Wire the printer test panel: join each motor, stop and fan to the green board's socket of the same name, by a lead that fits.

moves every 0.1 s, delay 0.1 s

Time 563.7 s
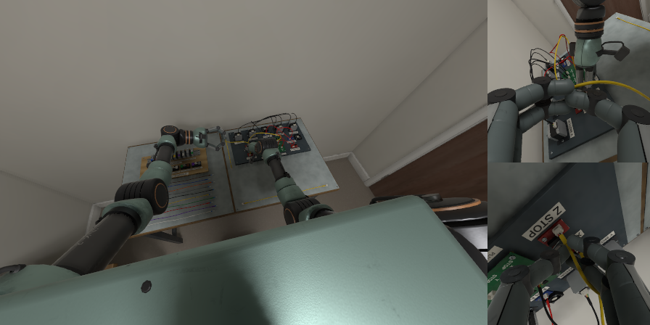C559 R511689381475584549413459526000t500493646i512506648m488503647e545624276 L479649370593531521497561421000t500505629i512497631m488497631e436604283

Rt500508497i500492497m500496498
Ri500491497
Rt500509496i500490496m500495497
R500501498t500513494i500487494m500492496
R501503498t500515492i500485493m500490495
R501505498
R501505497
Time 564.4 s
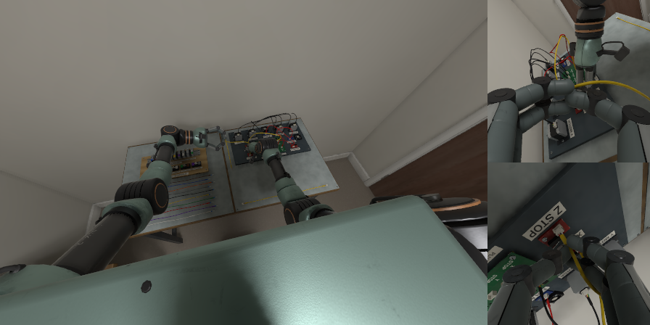C559 R511689381475584549413459526000t500496646i512506648m488502646e545624276 L479649370593531521497561421000t500505629i512497631m488497631e436604283

R501505497
hold
hold
Rt500515492i500483493m500489495
Ri500483492m500489494
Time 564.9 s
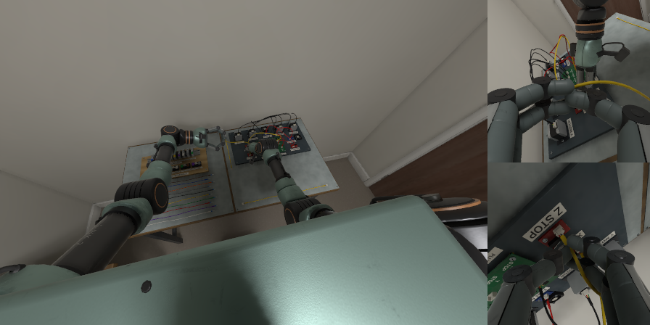C559 R511689381475583549413458525000t500497645i512506648m488502646e546624277 L480649370593531521497561421000t500505629i512497631m488497631e436603283

R502506497
R502507497m500489494
R502507497
hold
hold
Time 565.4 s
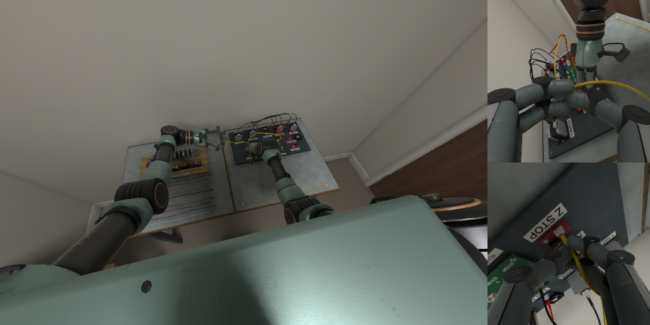C559 R511690381475583549413458525000t500497645i512506648m488502646e546624277 L480649370593531521497561421000t500505629i512497631m488497631e436603283

Rt500516491i500482492m500488494
Rt500517491
R502507498
R502509498
Rt500516491
Ri500481491
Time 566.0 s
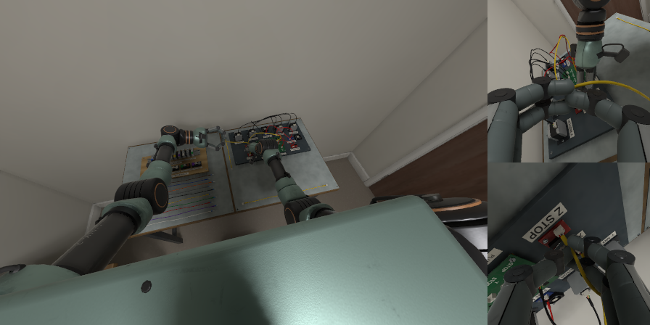C559 R511690381474583550413458525000t500498644i512507648m488502646e546624277 L480649370593531521497561421000t500505629i512497631m488497631e436603284

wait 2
Rt500518489i500479490m500485492
Ri500478490
R502509497t500519488i500478489
R503510497
R503510497t500518489
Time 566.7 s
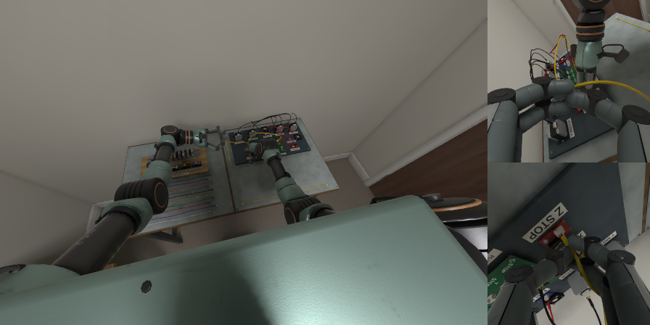C559 R511690382474583550413458525000t500499644i512507648m488502646e546624278 L480649370593531521497561421000t500505629i512497631m488497631e436603284

hold
hold
hold
R504501496t500512493i500483492m500486493
R503499496t500510495i500484493m500488494
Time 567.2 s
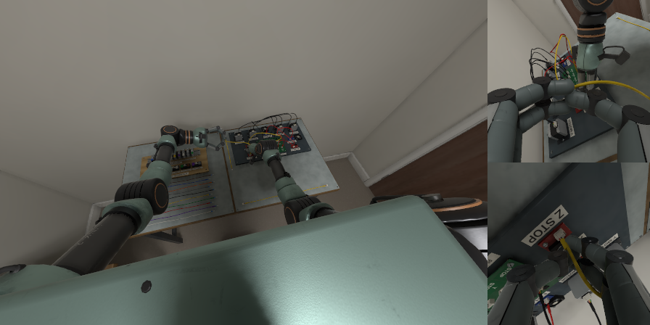C559 R511692381474583549413458526000t500503642i512504647m488502646e546624277 L480649370593531521497561421000t500505629i512497631m488497631e436604283

R503499497t500503497i500491495m500494496
Rt500490501i500503498m500506499
Rt500480503i500512499m500514501
Rt500478504i500513500m500515501
Rt500479504i500511500m500516502
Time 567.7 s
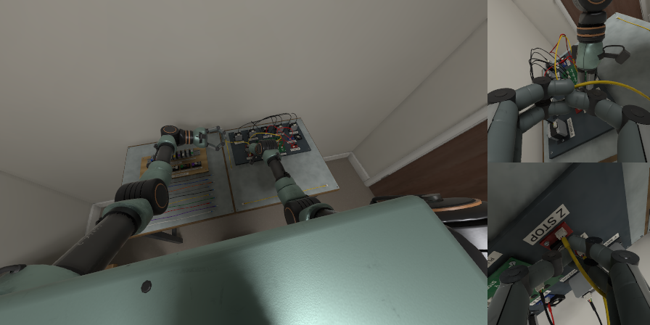C559 R511692380475584549413459526000t500493643i512510646m488508645e546624277 L480649369593531521497561421000t500505629i512497631m488497631e436604282

Rt500492501i500506500m500507500
Rt500499500i500502500m500502500
Rm500499500
Rt500502500
R500499499
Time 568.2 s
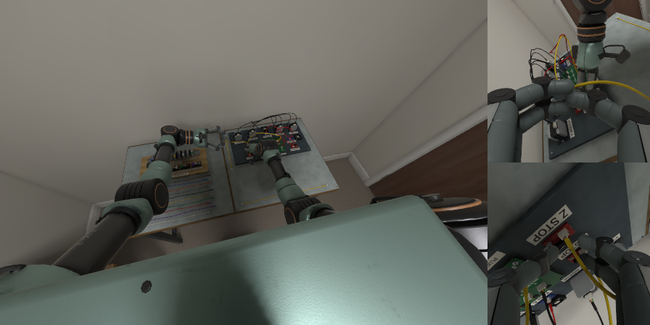C559 R511692380475584549413459526020t500481645i512518646m488518646e546624277 L480649369593531521497561421000t500505629i512497631m488497631e436604283

hold
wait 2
R500497499
R500494499
R500492499
R500493499
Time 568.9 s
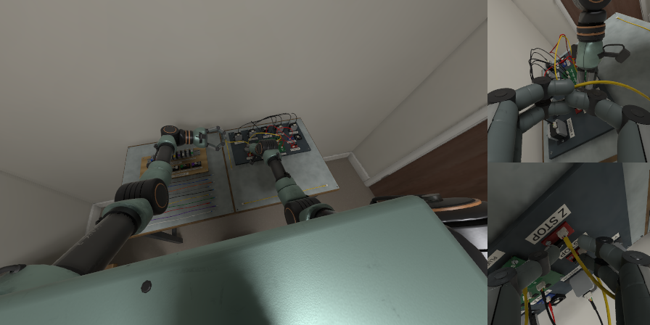C559 R511691380475584549413459526019t500482645i512518646m488517646e546624276 L479649369593531521497561421000t500505629i512497631m488497631e436604283

R500495496
R499497495
R499499496
hold
hold
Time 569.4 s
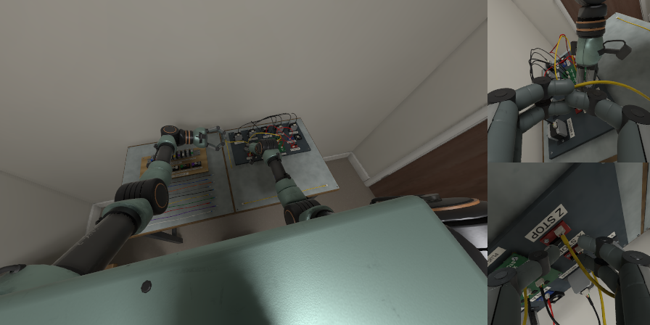C559 R511689380475584549413459526019t500482645i512518646m488517646e545625275 L479649370593531521497561421000t500505629i512497631m488497631e436604283

R500499498
Rt500504500i500496500m500496500
Rt500505500i500495500
Rt500505500m500496500
Rt500505500i500495500m500495500
Rt500505500i500495500
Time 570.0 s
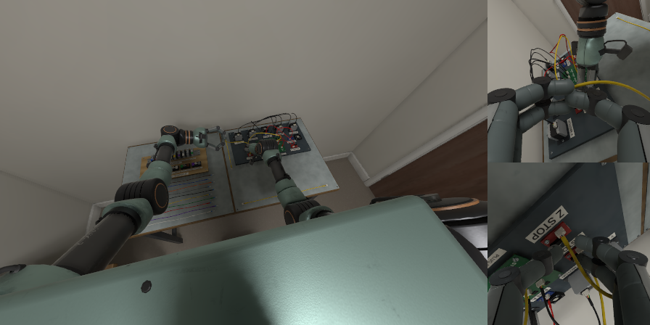C559 R511689379475584549413459526011t500486645i512514647m488514646e545625275 L479649370593531521497561421000t500505629i512497631m488497631e436604283

Rt500505500i500495500m500495500
Rt500505500i500495500m500495500
Rt500505500i500495500m500495500
Rt500505500i500495500m500495500
Rt500505500i500495500m500495500
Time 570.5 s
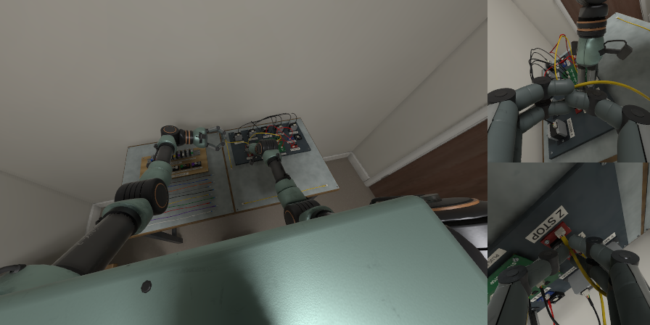C559 R511689379475584549413459526000t500492646i512508647m488508647e545625275 L479649369593531521497561421000t500505630i512497631m488497631e436604283

Rt500500499i500494499m500495500
R500499501t500500499i500498499m500495500
R500500503t500506498i500495498m500498499
Rt500508497m500498498
Ri500495498
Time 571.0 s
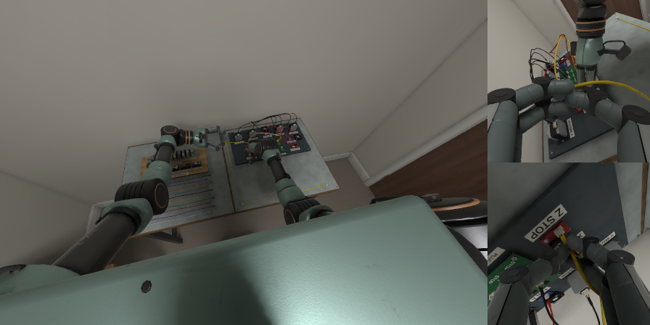C559 R511689380475584549413459526000t500492646i512506647m488503647e545625276 L479649370593531521497561421000t500505629i512497631m488497631e436604283

hold
hold
Rt500508497i500494498m500497499
R500499500
Rt500503498i500497498m500500499
Rt500495499i500504499m500507500
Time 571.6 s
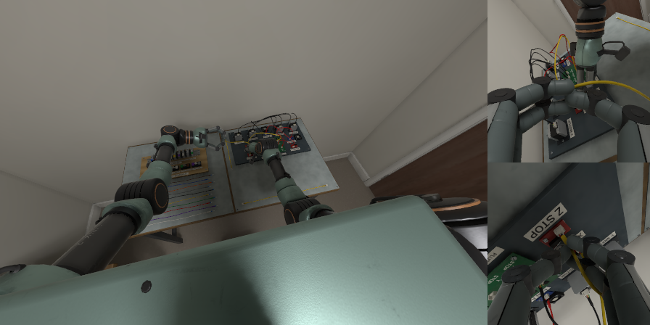C559 R511689380475584549413459526000t500494646i512506648m488503646e545624276 L479649370593531521497561421000t500505629i512497631m488497631e436604283

Rt500490499i500509499m500511500
Rt500489500i500509500m500511501
R500498499i500508500
Rt500497500i500503500
hold
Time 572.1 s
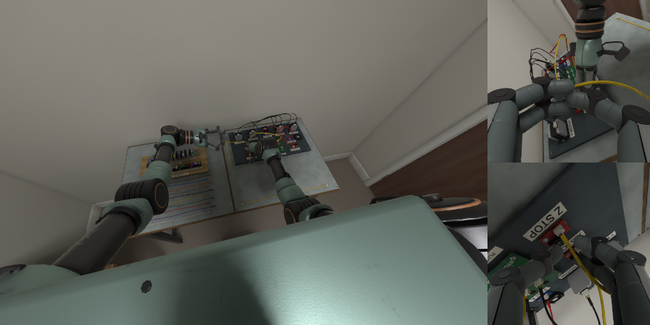C559 R511689380475584549413459526013t500484645i512514647m488514647e545624276 L479649369593531521497561421000t500505630i512497631m488497631e436604283

hold
hold
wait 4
R499499501
R499499503t500504500i500496500m500495500
Ri500495500
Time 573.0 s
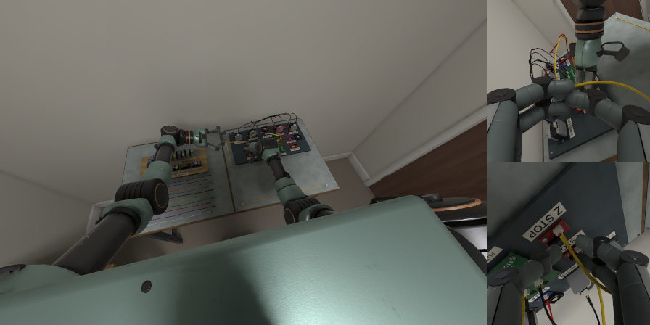C559 R511689381475584549413459526014t500484645i512515647m488515647e545624276 L479649370593531521497561421000t500505630i512497631m488497631e436604283

Rt500504500i500495500m500494500
Rt500504500i500495500m500494500
Rt500504500i500495500m500494500
Rt500504500i500495500m500494500
Rt500504500i500495500m500494499
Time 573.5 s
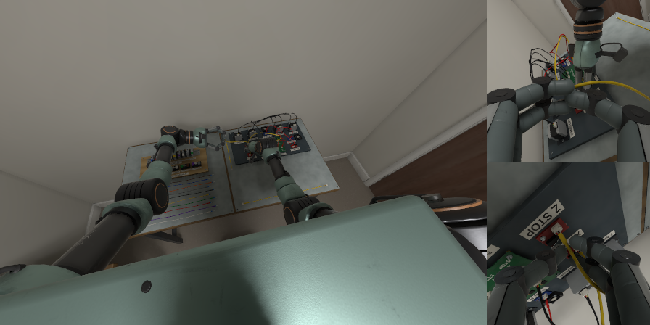C559 R510689381475584549413459526000t500490645i512508647m488507647e545624277 L479649370593531521497561421000t500505630i512497631m488497631e436604283

Rt500504500i500495500m500494499
Rt500504501i500494500
R501500497t500505500i500498499
R501501496t500506500i500499499m500497500
R501501496t500505498i500494498m500496499
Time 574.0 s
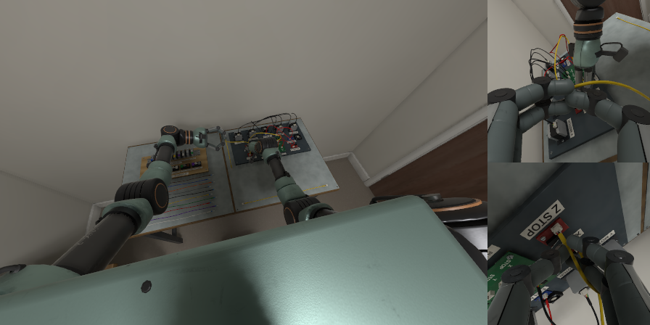C559 R511689381475584549413459526000t500494647i512506648m488503647e545624277 L480649370593531521497561421000t500505629i512497631m488497631e436604283

Rt500507496i500490497m500493497
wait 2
R500499499t500508496i500490496m500493497
hold
Rt500504497i500495497m500498498
Rt500495499i500504498m500507499
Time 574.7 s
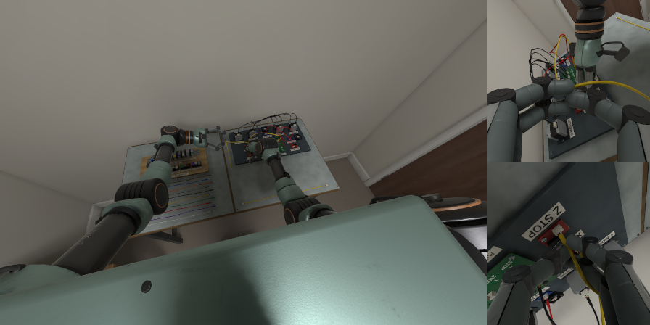C559 R511689381475584549413459526000t500495646i512505648m488502647e545624276 L480649370593531521497561421000t500505629i512497631m488497631e436604283

Rt500490500i500509499m500513500
Rt500489500i500510499m500513500
Rt500491501
Rt500496500
Rt500499500
